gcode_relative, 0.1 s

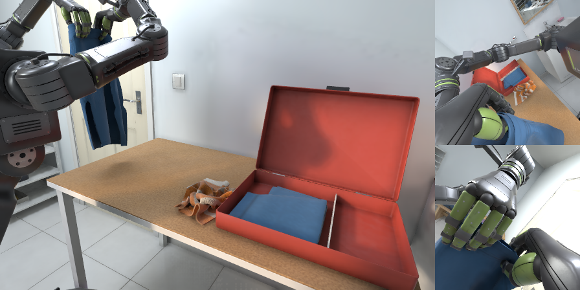R 462 120 560, -1 45 -89, 6 89 45, 0, tips 17 46 121, 22 62 126, 4 58 125, -12 54 122, -27 56 109. L 358 117 563, 0 -15 -99, -2 99 -15, 0, tips 14 -47 121, 21 -59 126, 4 -57 125, -13 -52 122, -27 -53 109. Base. Camera -293 -843 501, 84 44 -33, 48 -88 4

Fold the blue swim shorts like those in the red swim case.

T1 G91 G1 X-0.5 Y17.6 Z-1.0 A0.9 B0.0 C0.0 S0.0
T2 G91 G1 X-0.1 Y17.5 Z-1.1
